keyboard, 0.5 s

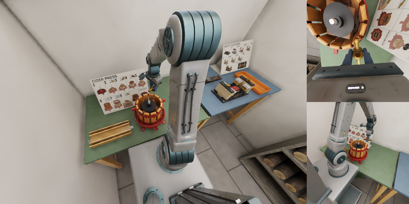R 1 526 521, -1 100 1, -65 -2 76, 32. Base. Camera 763, 0 80 60, 100 0 0

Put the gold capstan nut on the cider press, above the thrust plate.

> a26 r15 s87 q1 x10
